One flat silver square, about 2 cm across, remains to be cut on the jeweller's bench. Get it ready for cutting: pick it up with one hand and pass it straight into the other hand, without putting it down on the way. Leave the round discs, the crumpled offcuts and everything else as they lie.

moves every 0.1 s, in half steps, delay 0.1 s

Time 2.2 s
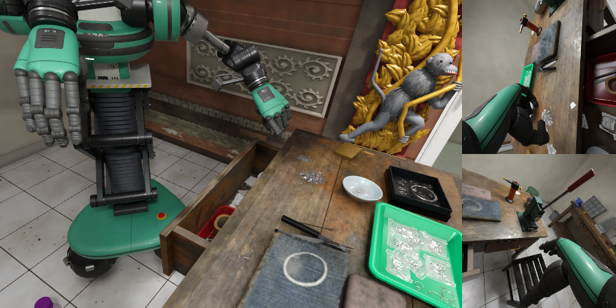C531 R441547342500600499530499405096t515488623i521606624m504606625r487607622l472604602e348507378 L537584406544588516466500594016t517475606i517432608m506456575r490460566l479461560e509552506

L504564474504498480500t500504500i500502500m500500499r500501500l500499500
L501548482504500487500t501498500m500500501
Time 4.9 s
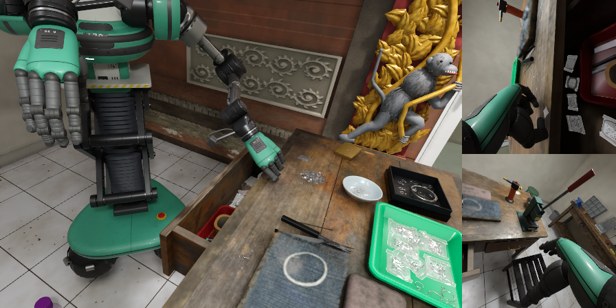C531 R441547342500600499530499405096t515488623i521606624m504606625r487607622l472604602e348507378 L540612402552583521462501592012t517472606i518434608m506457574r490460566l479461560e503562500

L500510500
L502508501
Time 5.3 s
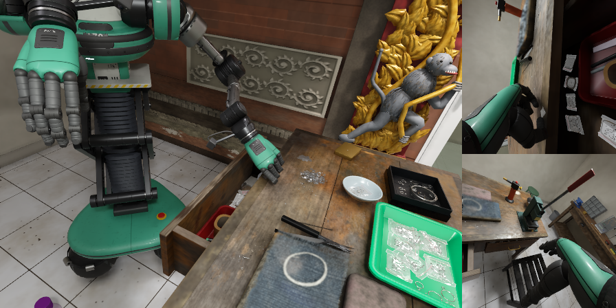C531 R441546342501600499530499405096t515488623i521606624m504606625r487607622l472604602e348507378 L540613403553583521462501592012t517472606i518434607m506457574r490460566l479461560e503563500

hold
hold
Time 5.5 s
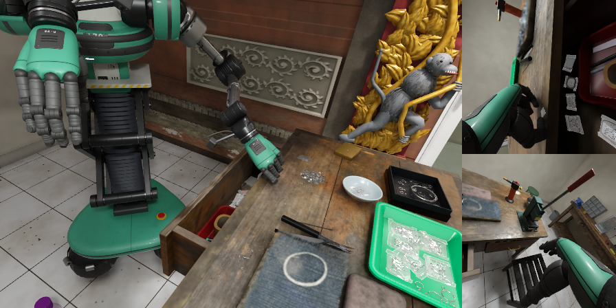C531 R441547342500600499530499405096t515488623i521606624m504606625r487607622l472604602e348507378 L540613402552583521462501592012t517472606i517434608m506457574r490460566l479461560e503563500

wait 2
L500500500
L500502500
hold
L498504499
hold
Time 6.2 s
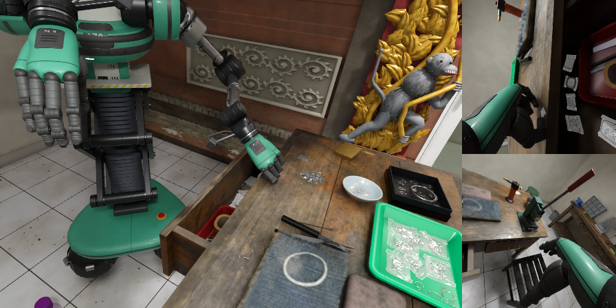C531 R441546342500600499530499405096t515488623i521606624m504606625r487607622l472604602e348507378 L540613402553583521462501592012t517472606i517434607m506457574r490460566l479461560e502563500

Lt501500500i500501500
Lt501498500i500502500
L499502502t501495500i500505500
hold
Li501505500
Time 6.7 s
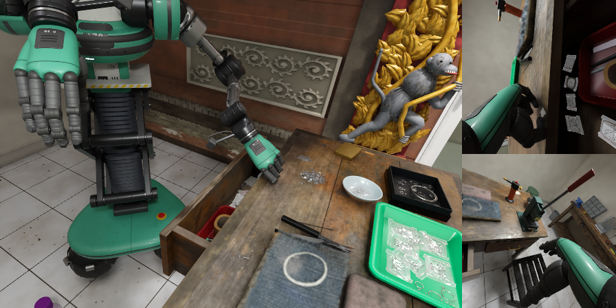C531 R441547342500600499530499405096t515488623i521606624m504606625r487607622l472604602e348507378 L540613402553583521462501592008t517469606i518436607m506457574r490460566l479461560e502563500

Li500505500
L500504500t500499500
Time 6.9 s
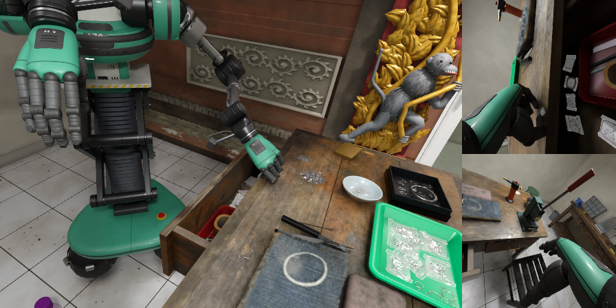C531 R441547342500600499530499405096t515488623i521606624m504606625r487607622l472604602e348507378 L540613402553583520462501592005t517467606i518439607m506457574r490460566l479461560e502563500

Lt500498500i500504500
Lt500497500i500504500
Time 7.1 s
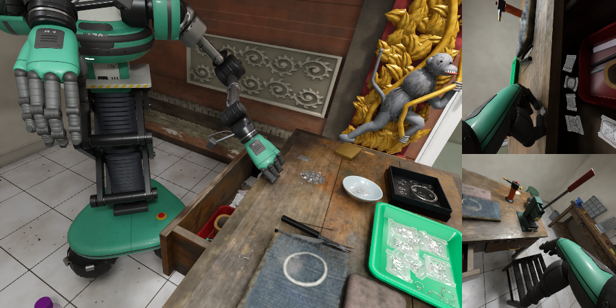C531 R441547342500600499530499405096t515488623i521606624m504606625r487607622l472604602e348507378 L540613402553583520462502592003t517466606i518441607m506457574r490460566l479461560e502563499

L499502502i500504500
Lt500501500i500501500
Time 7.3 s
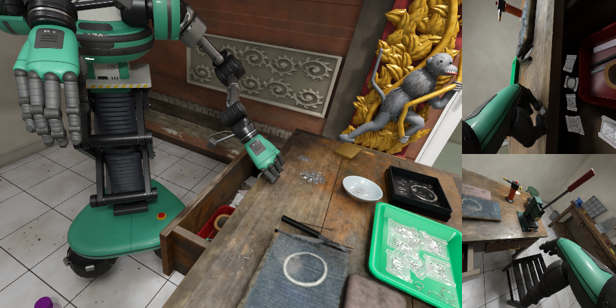C531 R441547342500600499530499405096t515488623i521606624m504606625r487607622l472604602e348507378 L540613402553583520462502592001t517465606i518442608m506457574r490460566l479461560e502563499

L499504502t501499499i501502499m500500498r500500499l500499499
Lm500500497r500500497l500500497
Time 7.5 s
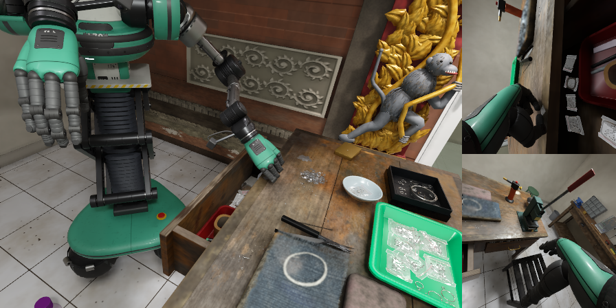C531 R441547342500600499530499405096t515488623i521606624m504606625r487607622l472604602e348507378 L540613402553583520462501592001t517466606i518442608m506457574r490460566l479461560e502563499

Lt501497499i501503499m500500497
Li500503499m500500497r500500497l500500497
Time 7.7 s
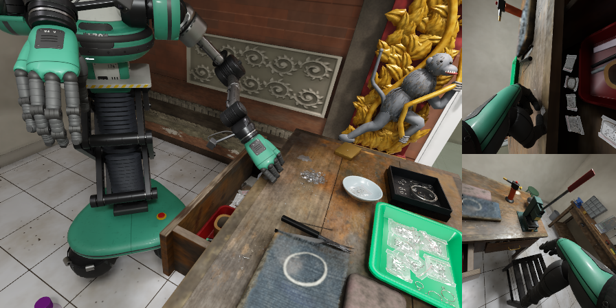C531 R441547342500600499530499405096t515488623i521606624m504606625r487607622l472604602e348507378 L540613402553583520462502592001t517466606i519442607m506457572r490460564l479461558e502563499

Lm500500497r500500497
Lm500500497l500499498
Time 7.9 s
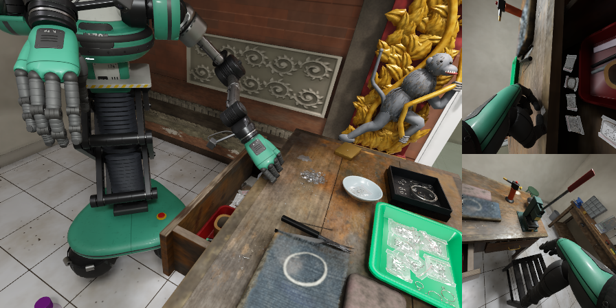C531 R441547342500600499530499405096t515488623i521606624m504606625r487607622l472604602e348507378 L540613402553583520462501592001t517465606i519442607m506457570r490460562l479461556e502563499

Lm500500497r500499498l500499498
hold
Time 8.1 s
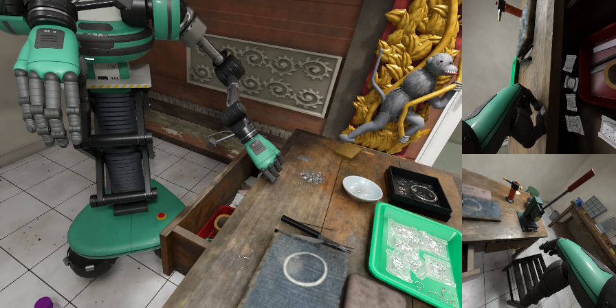C531 R441547342500600499530499405096t515488623i521606624m504606625r487607622l472604602e348507378 L540613402553583520462501592001t517465606i518442607m506457568r491460561l479460555e502563499

L499498502
L499494502m500499499r499499499
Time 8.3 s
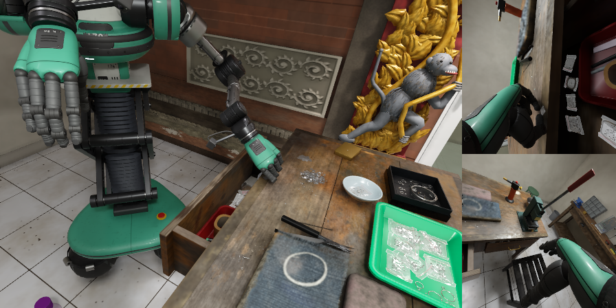C531 R441547342500600499530499405096t515488623i521606624m504606625r487607622l472604602e348507378 L540613402553583521462501592001t517465606i518442608m506457567r491459560l479460554e503563500

L500486500
L500478500t500498499m500500501
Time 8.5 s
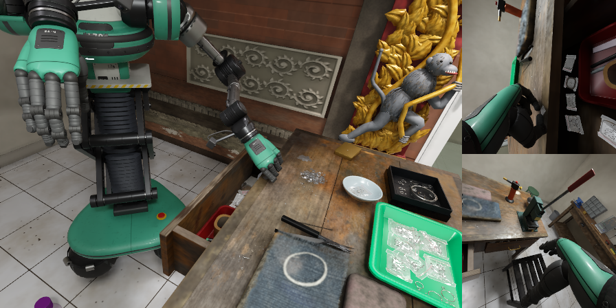C531 R441547342500600499530499405096t515488623i521606624m504606625r487607622l472604602e348507378 L540613402552583521462501592001t518465606i518443608m506456566r490458560l479460554e503562500

L500470500
L500466500r500500501
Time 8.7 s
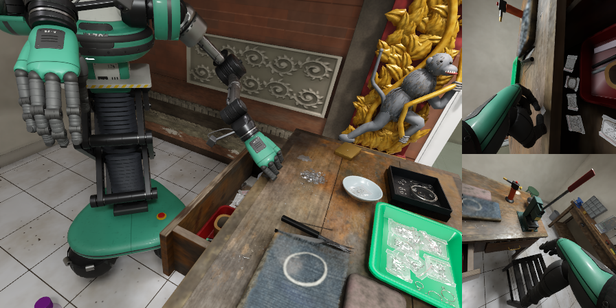C531 R441547342500600499530499405096t515488623i521606624m504606625r487607622l472604602e348507378 L540610402553583521462501592001t518465606i518443608m506456567r490458559l478460554e504561500

L500470500l501500501
L502474501
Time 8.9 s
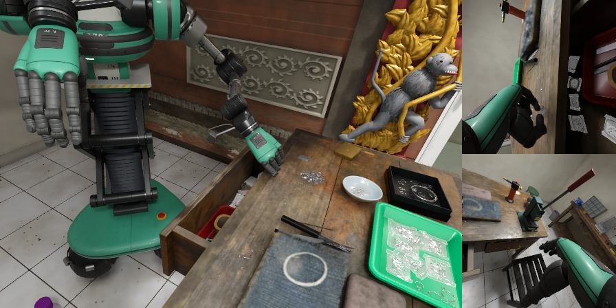C531 R441546342500600499530499405096t515488623i521606624m504606625r487607622l472604602e348507378 L540606402553583521462501592001t518466606i518443608m506456567r490458560l478460554e504560500

hold
L499494502
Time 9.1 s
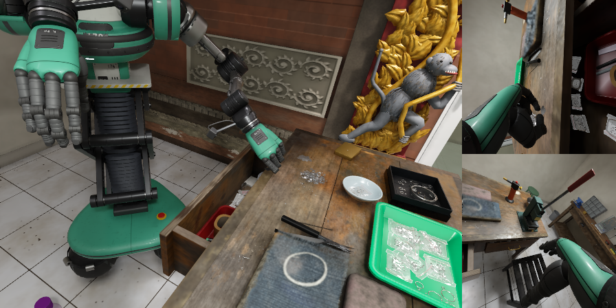C531 R441547342500600499530499405096t515488623i521606624m504606625r487607622l472604602e348507378 L540604402553583520462501592001t518466606i518443608m506456567r490458560l479460555e505560500

hold
hold
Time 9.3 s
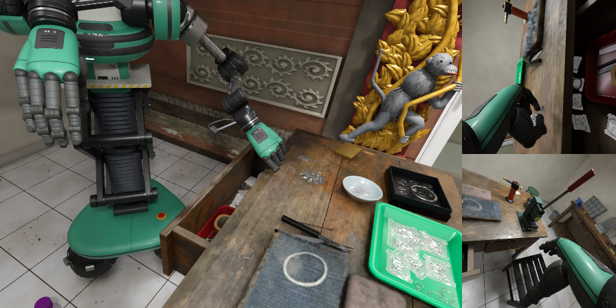C531 R441547342500600499530499405096t515488623i521606624m504606625r487607622l472604602e348507378 L540604402553583521462501592001t518466606i518443608m506456567r490458560l479460555e505560500

hold
Ri499500500m500495500r500499500
Ri497500500m500471496r500482501l500495503
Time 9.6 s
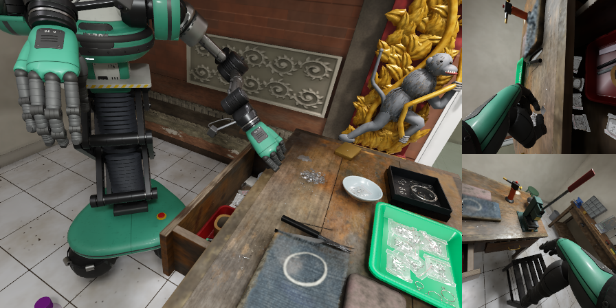C531 R441547342500600499530499405096t515488623i521606624m504605625r487606622l472604602e348507378 L540604402553583521462501592001t518466606i518443608m506456567r490458560l479460555e505560500

Ri495500500m501447477r501452490l503467506
Rm502448460r502438461l507440489
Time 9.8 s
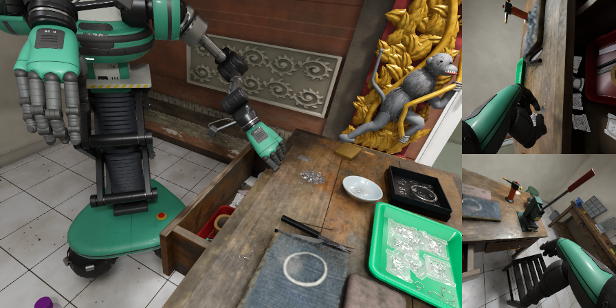C531 R441547342500600499530499405087t515488623i518605624m504574619r488583622l473593607e348507378 L540604402552583521462501592001t518466606i518443608m506456567r490458560l479460555e505560500

Ri497500500m502470456r502457449l507443460 L500500500
Rm501490472l502472455
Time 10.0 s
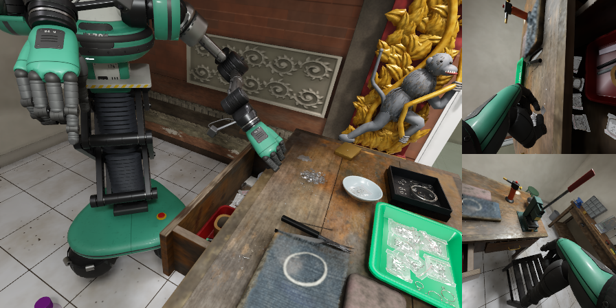C531 R441547342500600499530499405072t515488623i516604624m506546587r489542586l478543591e348507378 L540604402552583521462501592001t518466606i518443608m506456567r490458560l479460555e505560500

Rm500499489r501498481l501495473
Rm500499497l501501492
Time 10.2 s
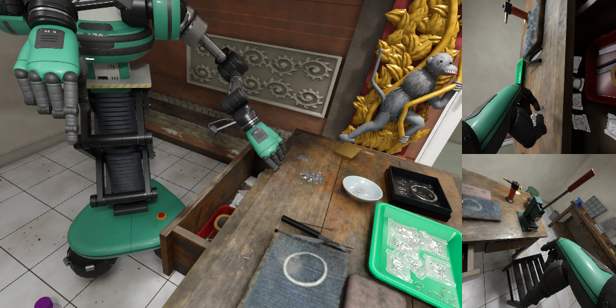C531 R441547342500600499530499405072t515488623i515605624m506544576r490540570l478539564e348507378 L540604402552583521462501592001t518466606i518443608m506456567r490458560l479460555e505560500

R502500501t500502501i500494502r500500496l501500495 L500498500
R518502510497496497500t500507501i500488501 L499484496498506506500
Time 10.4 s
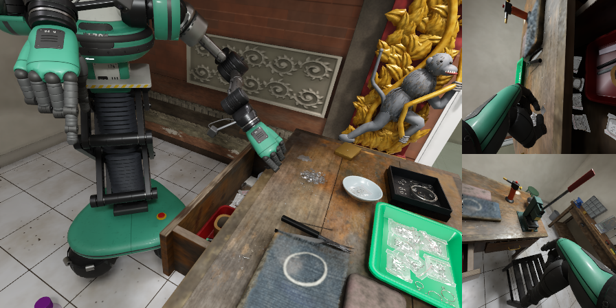C531 R441547342500600499530499405071t515488623i515604624m506544575r490540567l479539562e348507378 L540604402552583521462501592001t518466606i518443608m506456567r490458560l479460555e505560500

R537506522492490491500t500512501i500486501 L498468491498512512500
R561510533487486488500t500514501i500489500 L498454485499516518500
